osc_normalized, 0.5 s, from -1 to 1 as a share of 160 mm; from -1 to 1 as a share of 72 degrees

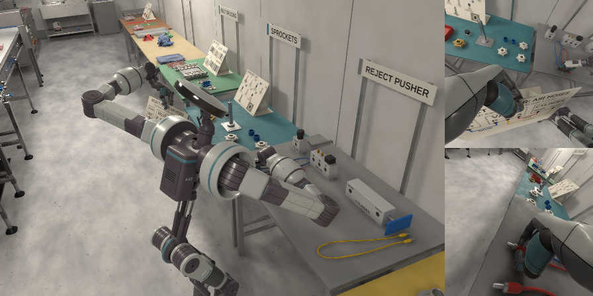R 519 92 -2, -1 0 -100, 48 88 -1, 1, tips 24 41 133, 27 68 134, 9 56 79. L 321 643 362, -42 -57 -71, -86 0 50, 0, tips 20 -48 153, 27 -64 154, 6 -66 154. Base. Camera -732 -1092 1240, 55 66 -51, 74 -67 -6

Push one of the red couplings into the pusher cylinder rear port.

[0.000, 0.000, 0.000, 0.000, 0.000, 0.000, 0.99, 0.000, 0.000, 0.000, 0.000, 0.000, 0.000, 0.000, 0.000, 0.000, 0.000, 0.000, 0.000, 0.000, 0.000, 0.000, 1.00, 0.000, 0.000, 0.000, 0.000, 0.000, 0.000, 0.000, 0.000, 0.000, 0.000, 0.000, 0.000]
